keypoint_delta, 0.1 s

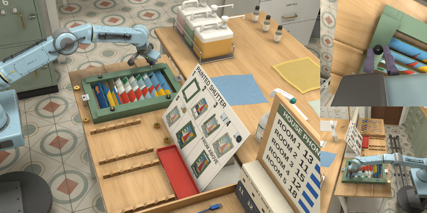R -36 1048 1493, 23 92 31, 80 0 -60, 20. Base. Camera 1968, 1 67 74, 100 -2 0

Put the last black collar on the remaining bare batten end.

R500505500516500488484500512 B500500500
